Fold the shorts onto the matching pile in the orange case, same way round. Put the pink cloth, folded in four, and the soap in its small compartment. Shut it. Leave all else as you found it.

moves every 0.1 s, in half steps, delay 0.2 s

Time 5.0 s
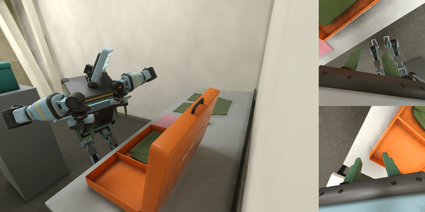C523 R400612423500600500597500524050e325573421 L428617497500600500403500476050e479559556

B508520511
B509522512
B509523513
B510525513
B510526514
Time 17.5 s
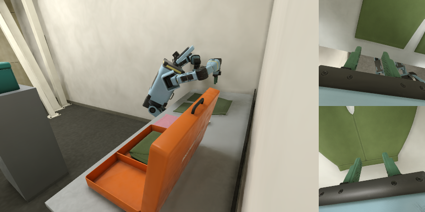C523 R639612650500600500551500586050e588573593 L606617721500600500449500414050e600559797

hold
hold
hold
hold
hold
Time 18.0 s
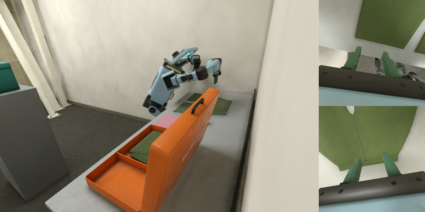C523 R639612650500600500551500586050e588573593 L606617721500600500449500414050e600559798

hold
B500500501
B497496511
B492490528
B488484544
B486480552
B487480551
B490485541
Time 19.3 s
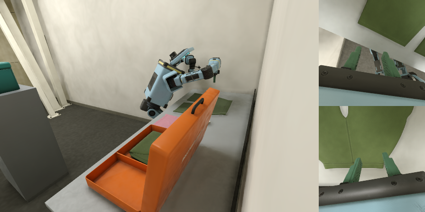C523 R641612665500600500533500595050e602573600 L594617729500600500467500405050e573559803

hold
hold
hold
R510514498500502500500 L504512500500502500500
R519528495500504500500 L509526501500504500500
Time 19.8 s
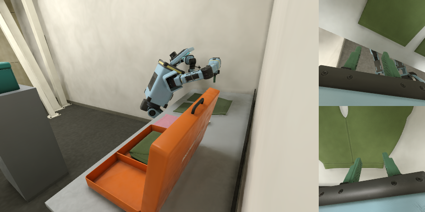C523 R641612665500600500533500594050e602573600 L595617729500600500467500406050e573559803

R528542494500504500500 L513538501500506500500
R536548493500506500500 L515544501500506500500
R539556491500508500500 L518550502500506500500
R543562490499508498500 L520556503500508500500
R547568488500508500500 L520562503500510500500e514530499
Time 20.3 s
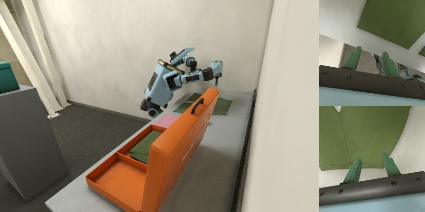C523 R649623664500600500538500593050e604579601 L598627730500600500463500407050e577565802

R550570489500508500500 L520564503499508498500e514530497
R550570489499510498500 L522564500499508498500e514536499
R548570490499510498500 L522564500500510500500e515534494
R547568488500508500500 L520560503500510500500
R545564489500508500500 L520556501499508498500
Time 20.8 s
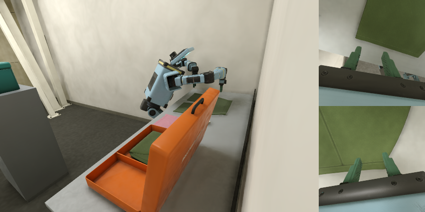C523 R663642661500600500546500589050e608588606 L604645730500600500455500411050e581575801

R541556490499508498500 L518552502499506498500
R536550493499506498500 L516548502500506500500
R529542493499504498500 L513538501500506500500
R524534495501504497500 L511530500
R512518498 L504516500500502500500
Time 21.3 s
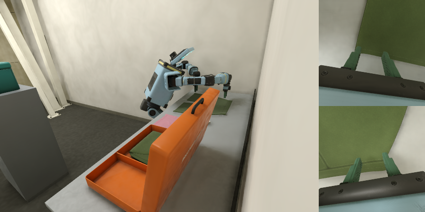C523 R674658658499600500551501586050e611596613 L609658730500600500449500414050e584583800

hold
R500498500500500500500
hold
R500500500
R500502500 L500502500
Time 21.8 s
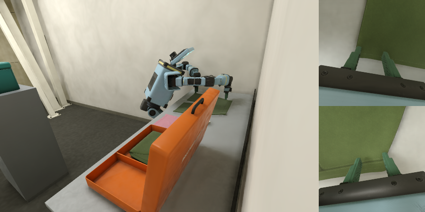C523 R675660658500600500552500585050e611597614 L610661731500600500448500415050e584585799

R500508500 L499506498
R500514500 L499512498
R500520500 L499518498498500501500
R500522500 L499520498e502508499
R500520500e501502504 L499518498e502502495
R499516498 L499512496
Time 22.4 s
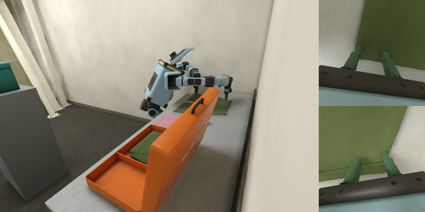C523 R675663658500600500552500585050e612599614 L609664730500600500448500415050e585587799

R500506500 L499508498
R498506501498500501500
R500500500
L500498500
hold
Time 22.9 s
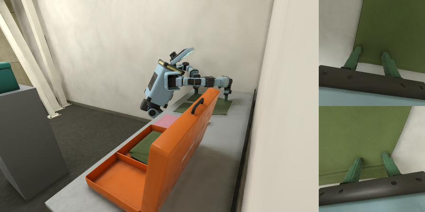C523 R675666658500600500552500585050e612599615 L609666730500600500448499415050e585587798

hold
R500502500 L500502500
R500504500 L500504500
R500506500 L500506500
R500508500 L500506500
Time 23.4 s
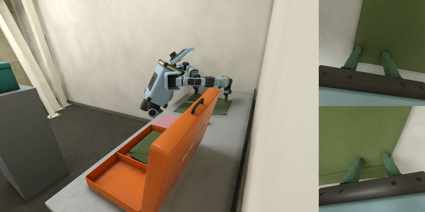C523 R675666658500600500552501585050e612599615 L609666730500600500448500415050e585587798

R500508500 L500506500
R500506500 L500506500
R500508500 L500506500
L500506500
L500508500
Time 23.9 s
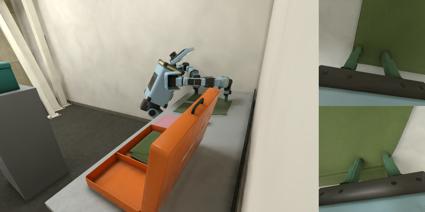C523 R675668658500600500552500585050e612600615 L609668730500600500448500415050e585588798

hold
hold
L500506500
R500508500500500500493 L500506500500500500493
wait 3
R500506500501500502495 L500506500498500501495
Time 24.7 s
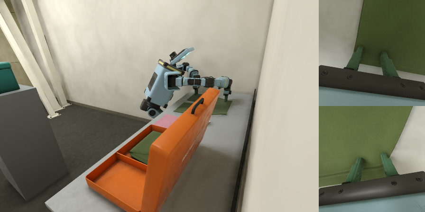C523 R675668658501600500552500585043e612600615 L609668730501600500448500415043e585588798

hold
R500508500 L498506501501500502500
hold
R502508499498500501494 L500506500500500500495
hold
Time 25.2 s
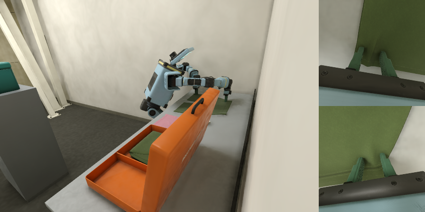C523 R675668658500600500552500585039e612600615 L609668730500600500448500415039e585588798

hold
R499508498
R499506498500500500496 L501508502501500502494
hold
R502508499 L499506503
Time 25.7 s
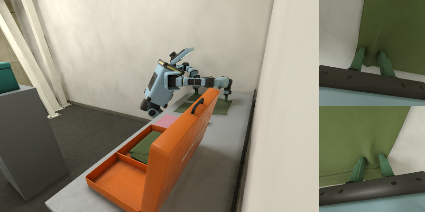C523 R675668658500600500552500585030e612600615 L609668730501600499448500415029e585588798

hold
R502508499500500500493 L500506500500500500495
hold
hold
hold
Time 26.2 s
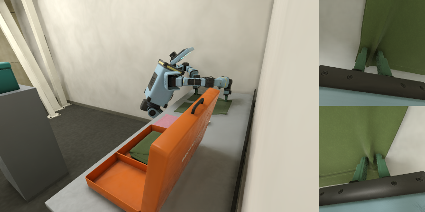C523 R675668658500600500552500585023e612600615 L609668730501600499448500415024e585588798

R499506498500500500496 L499508503501500502495
hold
R502508499 L499506503
hold
R501508497498500501493 L500506500500500500494
hold
R502508499500500500500 L500508500
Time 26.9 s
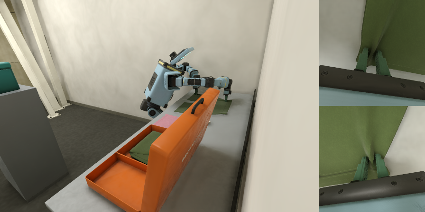C523 R675668658500600500552500585014e612600615 L609668730500600499448500415015e585588798

hold
R499508498500500500496 L500506500501502502495
R499508498500500500504
R502508499500500500507
R502508499
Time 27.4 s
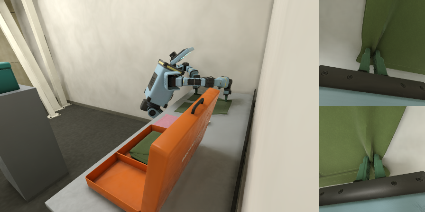C523 R675667658500600500552500585011e612600615 L609668730500600500447500415010e585588798

R502508499500500500490 L501508502500500500497
hold
R502508499500500500497 L501506502
hold
R501508497
hold
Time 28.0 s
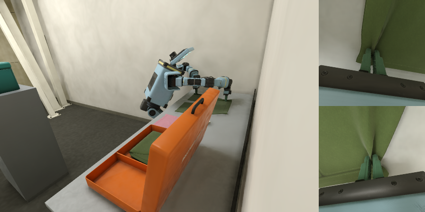C523 R675667658500600500552500585007e612600615 L609668730500600499447500415007e585588798

hold
hold
hold
hold
L501508502
hold
L501506502
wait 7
L501508502
hold
L501506502
hold
hold
hold
hold
hold
hold
L501508502
hold
L501506502
hold
hold
hold
hold
hold
L501508502
hold
L501506502
hold
hold
hold
hold
L501508502
hold
hold
L501506502
hold
hold
hold
hold
hold
L501508502
hold
L501506502
hold
hold
hold
hold
R499504498 L498498501
R499498496 L497486499
R498492494501500497500 L497474497501498502500
R498486494502500495500 L496466495
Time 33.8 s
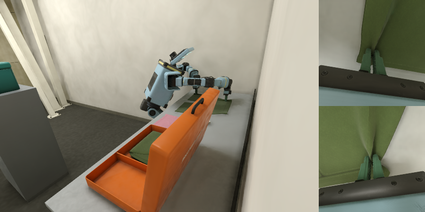C523 R675667658500600500552500585007e612600614 L609667729500600499447500415007e585588798

R497482493502502495500 L495460491
R497480493504500494500 L494458490
R497478493506500493500 L492456490
R497476493505500492500 L490452487e497468493
R495474491506500489500 L489450483e499464486
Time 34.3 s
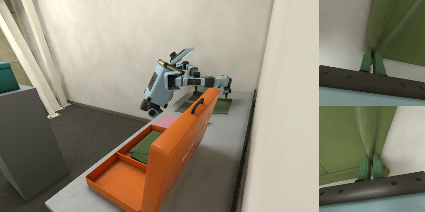C523 R674662656506600504552494585007e609597608 L608656727500600500448499414007e585583798

R493474488506500489500 L488450479
R493474488508500488500 L486450475
R493472488509500486500 L485448473
R493472488511500483500 L485450472
R492474486511500483500 L482452470
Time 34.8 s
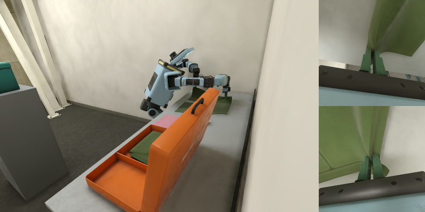C523 R672655653518598511551482584007e604595597 L604641721500600500448499415007e584574794

R492478486509500486500 L481456469
R490478487509500486500 L481460467
R492480484509500486500 L481462467497500503500e499474475
R492482484509500486500 L478464466495500504500e498478479
R492484486508500488500 L479468467495500504500
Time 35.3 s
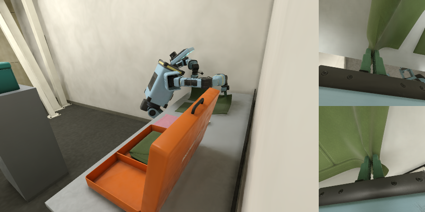C523 R670648649532593520547467582007e596594585 L599629712499600499448498414007e584567788

R490486487506500489500 L481472469495500504500
R490488487506500489500 L484476470493500505500
R493488488507500491500 L483480472493500505500
R494490490505500492500 L484484476494500502500
R495494493504500494500 L488488481496500501500
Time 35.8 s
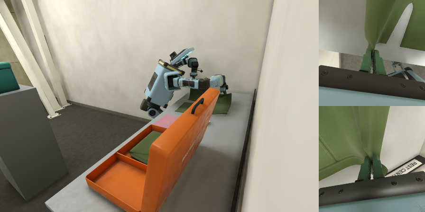C523 R668644645542587526543456579007e588595577 L593622704495600493448492415007e585565783

R498498494503500497500 L494492490
hold
R500500500
hold
hold
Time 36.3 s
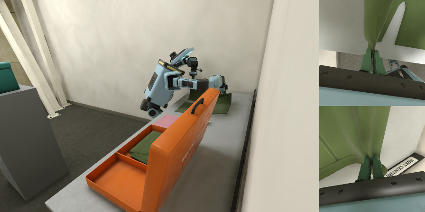C523 R667644644544585528541453578007e586595575 L592620701494600492448490415007e585564782

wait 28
B498498500
B494493500
B488486500
B481479500
B476473500
B473470500
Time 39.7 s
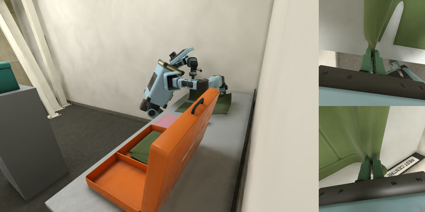C523 R664644640544585528541453578007e582595569 L589620697494599492448490415007e581564775

B471468500
B471467500
B472469500
B475472500
B479476500
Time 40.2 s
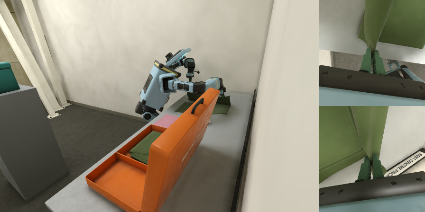C523 R652644620544585528541453578007e570595549 L576620677494600492448490415007e569564755

B483481500
B489488500
hold
L501500504
hold
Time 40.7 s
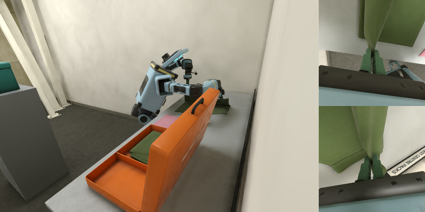C523 R644644607545585528541453578007e563595539 L569620664495600492448490415007e562564745

hold
hold
hold
hold
hold
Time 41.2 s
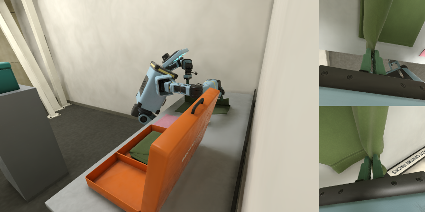C523 R644644608544585528541453578007e564595539 L569620665494600492448490415007e562564746

hold
hold
hold
hold
hold
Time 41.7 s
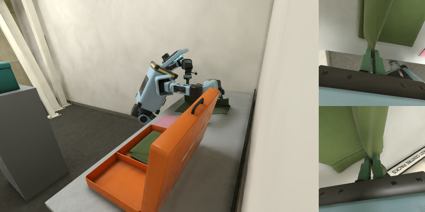C523 R644644608544585528541453578007e564595539 L569620665494600492448490415007e562564746

hold
hold
hold
hold
hold
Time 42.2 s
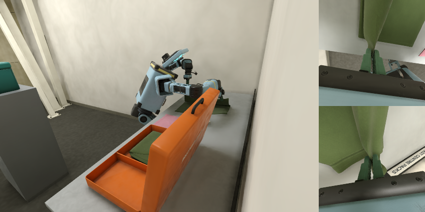C523 R644644608544585528541453578007e564595539 L569620665494600492448490415007e562564746

hold
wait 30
R501500502 L501500502
R502500506 L501500504 B499499499
R504500509 L503500507 B498498498
R504500511 L502500510 B498497498
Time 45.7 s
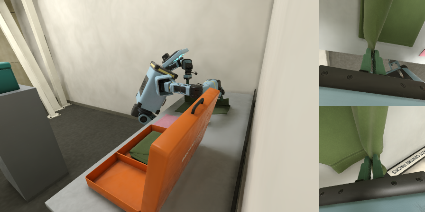C523 R644644608544585528541453578007e564595539 L569620665494600492448490415006e562564746

R506500515500498500500 L503500514500498500500 B497495498
R507500519 L507500517 B497494497
R508500520 L505498517500498500500 B496494496
R511500523500498500500 L506498519 B495494495
R512500530 L507500523500498500500 B495493495
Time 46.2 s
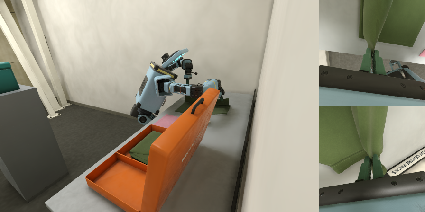C523 R644644608544585528541453578007e565595539 L569620665494599492448490415006e561565746

R513500532500498500500 L508500525 B494491495
R514500533500498500500 L509500527500498500500 B494490495
R514500533499498498500 L508500529500496500500 B493490494
R515498537499498498500 L509500533 B493490493
R516498543500496500500 L510500535500498500500 B492489493
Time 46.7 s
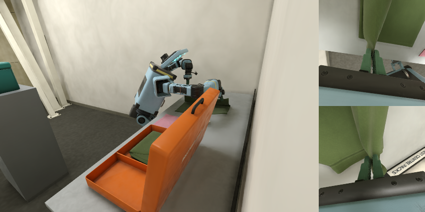C523 R645644608544585528541453578007e566595538 L569620665495599491449490415006e559566746

R517500545 L511498535502498499500e487498530 B492488493
R517500543500498500500 L512498536502496499500e486498528 B492488492
R518500545500496500500 L512500536e485500531 B491487492
R520500548 L512502541501496502500 B491487492
R518498549501498497500 L512498541 B491487492
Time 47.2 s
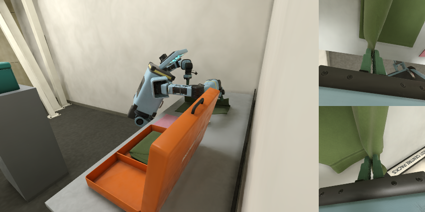C523 R645644608544585528541453578007e566595537 L569620665495600492448490415006e555567744

R520498548501496497500e527494543 L512498541500496500500 B490487491
R519500549500496500500 L512500539 B490486491
R520498550 L511500541500496500500 B491486492
R519502548500498500500 L513500540 B491486492
R521502550500496500500 L514500542500496500500 B490486491
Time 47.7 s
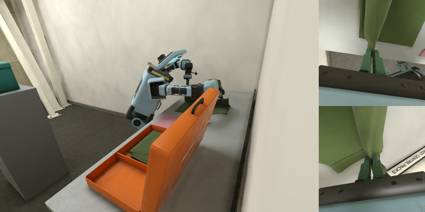C523 R644643608544585528541453578007e565595538 L569620665494600492449490415006e550569743

R519498551499496498500 L514500540 B490487491
R519496549499496498500 L512498541502496499500 B491487492
R519500549 L512500541 B491487492
R521502548500498500500 L514500538500496500500 B491487492
R519500544500496500500 L511500537e480502527 B492487492
